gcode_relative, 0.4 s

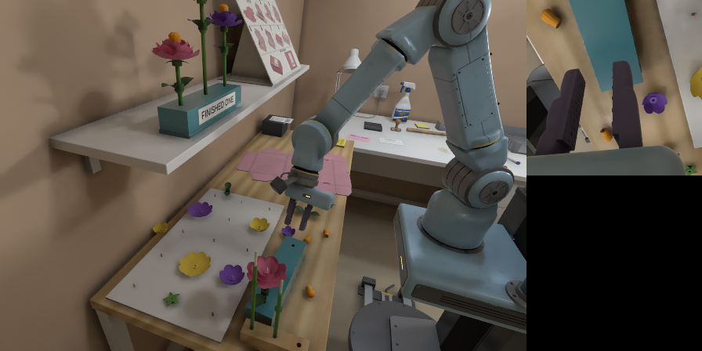R 472 248 133, 9 38 -92, 98 -18 2, 24. Base. Camera 390 753 535, 25 -83 -50, -95 -32 6

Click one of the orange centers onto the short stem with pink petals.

G91 G1 X-15.0 Y-54.6 Z-45.1 A-15.4 B3.7 C-2.7 S24.3
